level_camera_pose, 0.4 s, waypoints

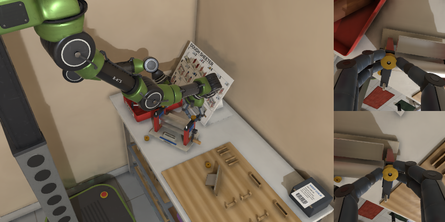R 125 1071 1089, 1 100 0, 94 -1 -33, 17, tips 0 -18 145, 12 15 146, -12 17 146. L -22 1070 1181, -1 100 1, 88 2 -47, 17, tips 0 18 145, 12 -15 146, -12 -16 146. Base. Camera 1223, 0 69 73, 100 0 0
R531768522501600500594499467017t500500500i500500500m500500500 L494768545499600501588502453017t500500500i500500500m500500500 B500500500

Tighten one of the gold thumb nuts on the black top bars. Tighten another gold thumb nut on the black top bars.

R532768522500600500519500402002t500514494i500492496m500488496 L494768545500600500503500400002t500486495i500509497m500511496
